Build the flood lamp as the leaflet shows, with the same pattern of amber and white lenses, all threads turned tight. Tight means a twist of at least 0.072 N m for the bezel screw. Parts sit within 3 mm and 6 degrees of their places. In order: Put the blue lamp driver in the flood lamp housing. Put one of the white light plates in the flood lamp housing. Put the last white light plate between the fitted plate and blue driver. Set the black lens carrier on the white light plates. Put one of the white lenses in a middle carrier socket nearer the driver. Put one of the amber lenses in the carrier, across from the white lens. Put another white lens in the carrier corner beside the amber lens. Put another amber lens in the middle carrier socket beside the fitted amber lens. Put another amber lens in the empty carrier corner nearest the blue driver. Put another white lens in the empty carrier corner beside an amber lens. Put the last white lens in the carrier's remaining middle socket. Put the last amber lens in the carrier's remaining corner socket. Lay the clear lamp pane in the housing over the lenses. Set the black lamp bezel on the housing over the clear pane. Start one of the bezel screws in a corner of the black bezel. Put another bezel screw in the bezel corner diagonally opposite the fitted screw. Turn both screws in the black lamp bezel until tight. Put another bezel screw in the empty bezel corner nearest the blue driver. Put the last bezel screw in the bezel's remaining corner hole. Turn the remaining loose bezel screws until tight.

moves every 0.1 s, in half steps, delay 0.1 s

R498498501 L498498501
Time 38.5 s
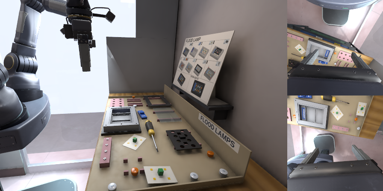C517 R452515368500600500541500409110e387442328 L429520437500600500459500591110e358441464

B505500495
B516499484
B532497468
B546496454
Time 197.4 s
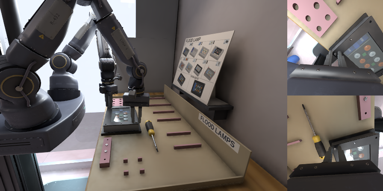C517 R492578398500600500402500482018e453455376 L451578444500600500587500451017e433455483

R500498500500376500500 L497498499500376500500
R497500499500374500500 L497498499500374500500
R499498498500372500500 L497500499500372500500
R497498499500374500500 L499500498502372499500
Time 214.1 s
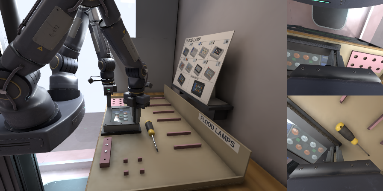C517 R492578398500600500568500426007e463461354 L451578444500600500495500600007e429447465

R498500501500628500500 L498500501500626500500
R498500501500626500500 L498500501500626500500
R498500501500624500500 L498500501501624502500
R498500501500624500500 L498500501501624502500
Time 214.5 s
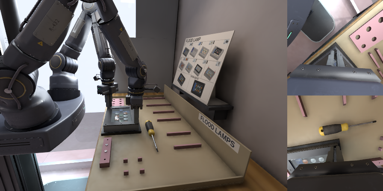C517 R492578398500600500484500401007e459457363 L451578444500600500576500565007e431450474

R498500501500624500500e483492537 L498500501500624500500
R498500501500624500500 L498500501498624501500
R498500501500624500500 L498500501500624500500
R498500501500624500500 L498500501500624500500
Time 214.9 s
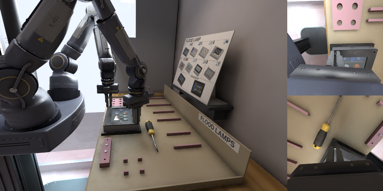C517 R492578398500600500408500460007e455455371 L451578444500600500596500472007e432453481

R498500501500626500500 L498500501500626500500
R498500501500620500510 L498500501500620500510
R498500501499602498500 L498500501500602500500
R498500501499568498500 L498500501500570500500e507516523
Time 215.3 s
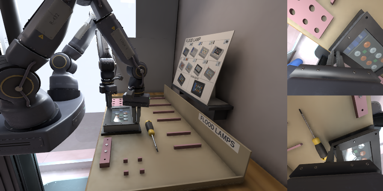C517 R492578398500600500409500541007e450455381 L451578444500600500544500410007e434457487

R498500501500514500500 L498500501500516500500
R498500501500464500500 L497500499500464500500
R499498498500418500500e518500460 L497500497500418500500
R498498496500388500500 L497498499500388500500
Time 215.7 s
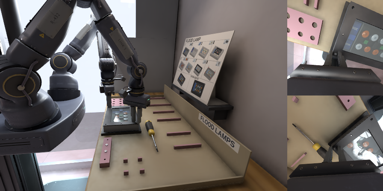C517 R492578399500600500403500525017e451455379 L451578444500600500558500418017e434457487

R498498496500378500500 L499498498500378500500
R497498499500374500500 L499498498502374499500
R498498501500374500500 L499498498502374499500
R497500499500374500500 L497498499500374500500
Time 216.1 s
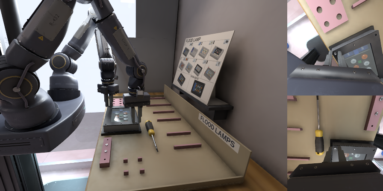C517 R492578398500600500413500450017e456456370 L451578444500600501598500482017e432453480

R499500498500376500500 L497500499500374500500
R497498499500374500500 L497500499500374500500
R500498500500374500500 L499500498500374500500
R497498499500376500500e525518455 L498498501502374499500
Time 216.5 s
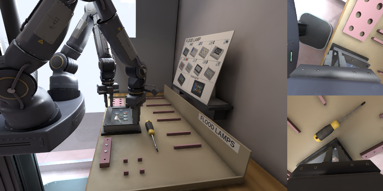C517 R492578398500600500485500401017e460458361 L451578444500600500576500566017e430450473

R498500501500378500500 L498498501502376499500
R497500499500376500500 L497498499500376500500
R498500501500374500500 L497500499500376500500
R499498498500372500500 L498500501500374500500
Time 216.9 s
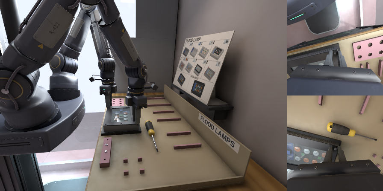C517 R492578398500600500567500426017e464462352 L451578444500600500496500600017e429447464

R500498500500376500500 L498500501502376499500
R498498501500376500500 L497498499501376497500
R497500499499376498500 L497498499500376500500
R497500499499372498500 L497498499500374500500
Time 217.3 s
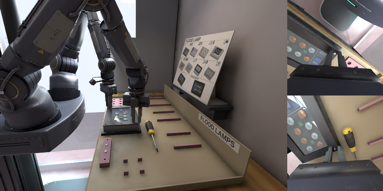C517 R492578398500600500600500506017e467466346 L451578444500600501420500560017e427446455

R498500501500374500500e519530468 L500500500500376500500
R498498501500374500500 L500500500501374497500
R497498499500376500500 L498500501502376499500e493500462
R498498501500374500500 L496498500500374500500
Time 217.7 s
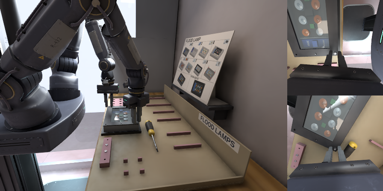C517 R492578398500600500558500581017e470472340 L451578444500600500403500475017e425445446

R498498501500374500500 L497498499500374500500
R498500501499378498483 L498498501500378500483
R497500499499398498500 L500498500502400499500
R498498501500428500500 L498500501502430499500
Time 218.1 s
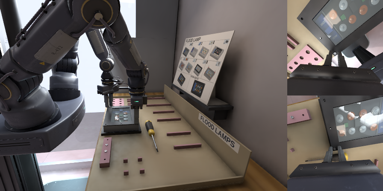C517 R492578398500600500476500597016e472476336 L451578444499600500457500410017e423446438

R498498501500460500500 L497500499500460500500
R498498501500484500500
hold
hold
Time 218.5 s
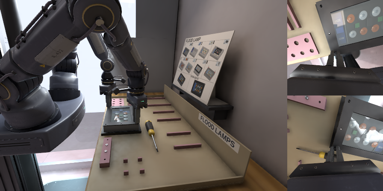C517 R492578398500600500452500588007e473477335 L451578444499600500481500402007e423447435

hold
hold
R498498501500524500500e502502499 L498500501500524500500
R498498501500552500500 L498500501500552500500
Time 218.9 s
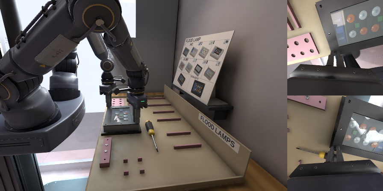C517 R492578398500600500457500590007e473477335 L451578444499600500475500403007e423447436

R498498501500586500500 L498500501500584500500
R498498501500608500500 L498500501500606500500
R498498501500620500500 L498500501498620501500
R498498501500622500500 L498500501498622501500
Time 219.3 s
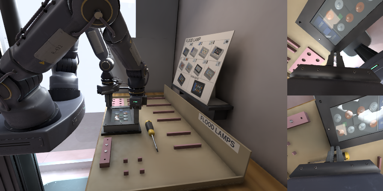C517 R492578398500600500536500593007e471473338 L451578444500600501412500452007e424446443

R498498501500618500500 L498500501498618501500e511500554
R498498501500620500500 L498500501498620501500
R498498501500622500500e488480524 L497500499498622501500
R498498501500622500500 L497500499500620500500
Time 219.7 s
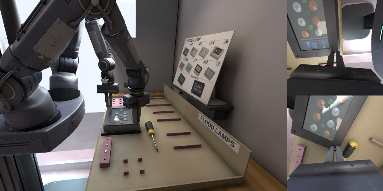C517 R492578398500600500590500544007e468468344 L451578444500600500403500525007e426446453

R498498501500620500500 L497500499500618500500
R498498501500620500500 L496500500498620501500
R498498501500622500500 L496500502499622503500
R498498501500620500500 L496500502501620502500
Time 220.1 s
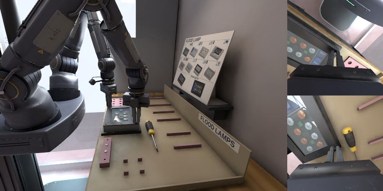C517 R492578398500600500587500451007e465463350 L451578444500600500466500594007e428446461

R498498501500620500500 L496500502500618500500
R498498501500620500500e487486531 L496500502500618500500
R498498501500618500500 L496500502501618502500
R498498501500620500500 L496500502501620502500
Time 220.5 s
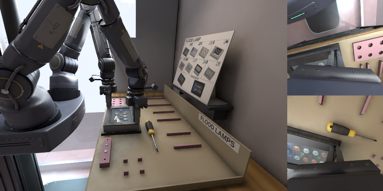C517 R492578398500600500530500405007e462460357 L451578444500600500539500592007e430448469

R498498501500620500500 L496500502501620502500
R498498501500616500500 L498500501500614500500
R498498501500472500500 L498500501500472500500
hold
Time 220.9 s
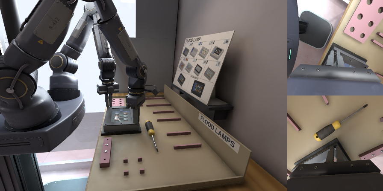C517 R492578398500600500477500403007e459457362 L451578444500600500580500560008e431450474

L499500498
hold
hold
R498498501500522500500
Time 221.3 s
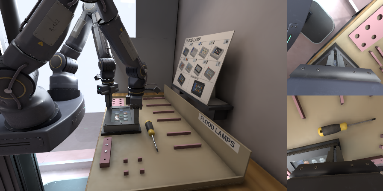C517 R492578398500600500501500400007e460458360 L451578444500600501564500577007e430449472

R498500501500552500500
R498500501502584499500
R498500501502606499500
R498500501500616500500
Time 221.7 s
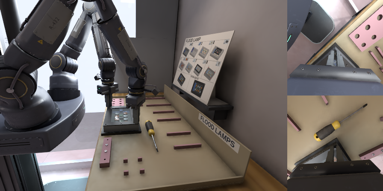C517 R492578398500600500450501413007e458457365 L451578444500600501564500577007e430449472

R498500501500616500500
R499498498500454500500 L498500501500500500500
hold
hold
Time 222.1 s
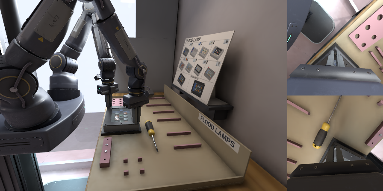C517 R492578398500600500445500416007e457456366 L451578444499600500564500577007e430449472

hold
hold
R499498498499528498500 L500500500500528500500
R501500497499556498500 L499500498499556498500
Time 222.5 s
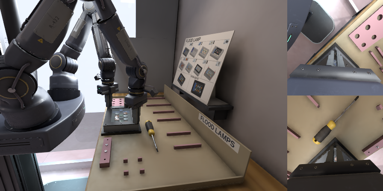C517 R492578398500600501443500418007e457456366 L451578444499600501569500573007e431450472

R499500498499576498500 L501500497499574498500
R499500498499582498500 L499500498500582500500
R497500499500582500500 L499500498500584500500
R498500501500580500500 L500500500500582500500
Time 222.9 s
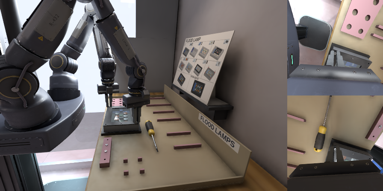C517 R492578398501600500408500461007e454455373 L451578443500600500597500525007e432451477

R500500500500572500500 L498500501500572500500
R500498500500560500510e493500516 L500500500500560500510
R499498498502546499500 L500500500500546500500
R500498500501534497500 L499500498500534500500
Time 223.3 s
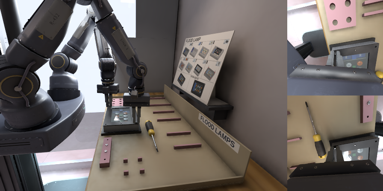C517 R492578398500600500400500507010e452455376 L451578444500600500598500478010e432453481

R500498500499518498500 L499500498499518498500
hold
R497500499500500500500 L498498501500500500500
hold
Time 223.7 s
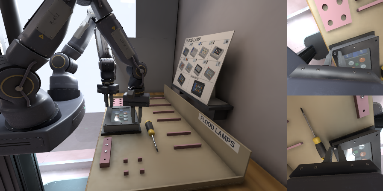C517 R492578398501600500401501512017e452455378 L451578444500600500596500473017e432453481

hold
hold
R497498499
L497500499
R497498497
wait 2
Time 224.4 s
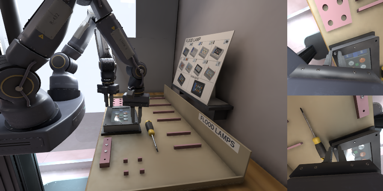C517 R492578398501600500401501512017e452455377 L451578444500600500596500473017e433454481

hold
R496482495500498500500 L499482503
R491468489500492500503 L500464511
R473464466500470500500 L501456539
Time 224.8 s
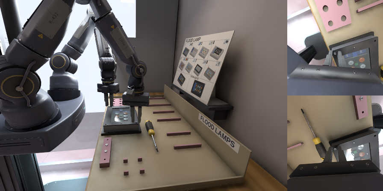C517 R491574396501600500400501507017e450453376 L452574445500600500596500473017e429452483

R452474440500448500500 L503458570
R438484422500432500500 L504466594
R433494415500426500500 L505474602
R433500411498422501500 L505478608
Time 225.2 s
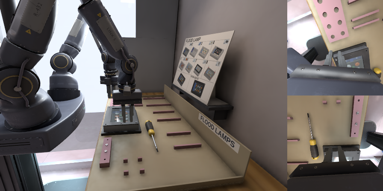C517 R480571383501600500406501466017e443446361 L453568462500600500596500473017e413449492

R434504413498424501500 L505478608
R440518423498432501500 L504480600
R450532436500444500500 L505484591
R468540459500464500500 L504494572
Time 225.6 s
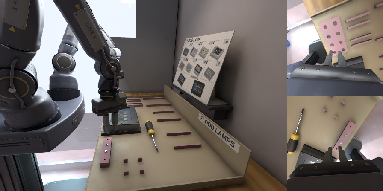C517 R468575367501600500433501426020e440445348 L454564483500600500596500474017e403447495

R486538482 L502502547
R497524497498498501500 L500504522
R497508499
hold
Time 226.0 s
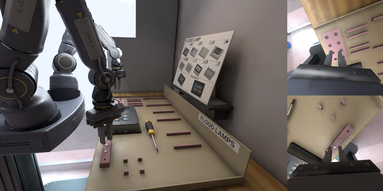C517 R466580365501600500438500422020e445447350 L455564489500600500596500473017e402448496

R497500499500500500500
hold
hold
R500500500
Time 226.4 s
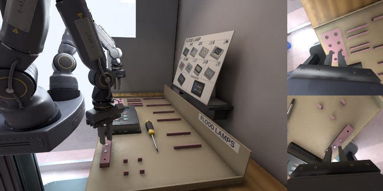C517 R466580365500600500438500422020e445447351 L455564489500600500596500473017e402448496

R500500500
R500500500
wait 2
R500504500
R500508500
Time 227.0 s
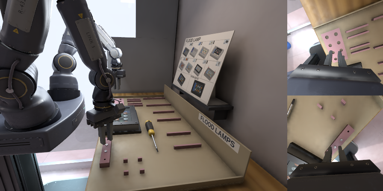C517 R466581365501600500438500422020e446448351 L455564489500600500596500473017e402448496

R497514499
R497516499
R497514499
R499510498
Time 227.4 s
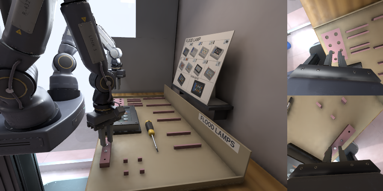C517 R466584365500600500438500422020e449450353 L455564489500600500596500473017e402448496

R497506499
hold
hold
R499498498500500500480
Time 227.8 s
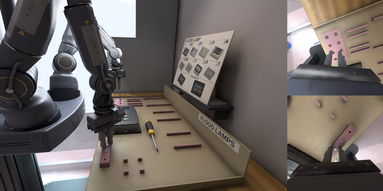C517 R466585365500600500438500422020e450450354 L455564489500600500596500473017e402448496

hold
hold
R498500501
hold
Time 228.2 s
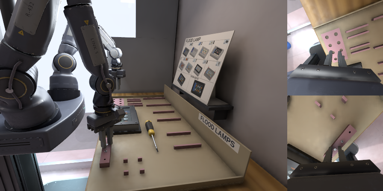C517 R466585365500600500438500422008e450450354 L455564489500600500596500473017e402448496

hold
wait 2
R497484499
R498466501500498500500
R502448514502494499500
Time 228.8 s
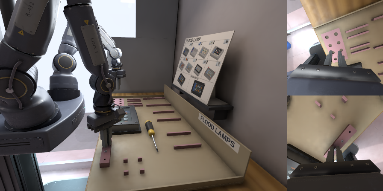C517 R466583365500600500438500422007e446448352 L455564489500600500596500473017e402448496

R506440536500488500500
R512452566500476500500
R519470594500466500500e506502526
R521488608500462500500
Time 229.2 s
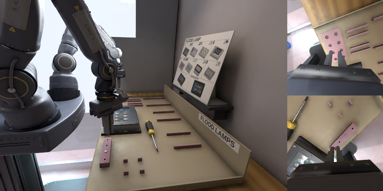C517 R468572375501600500448500415007e441445352 L455564489500600500596500473017e402448496

R522494612500462500500
R520496611500462500500
R520496611503460501500
R521498608503460501500
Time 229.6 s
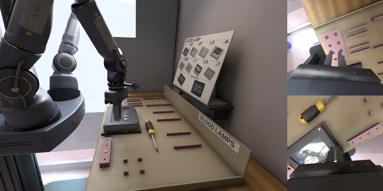C517 R473571398500600499473499404007e447449364 L455564489500600500596500473017e402448496

R521498610502460499500
R521496610500462500500
R522496612500462500500
R521498610502462499500
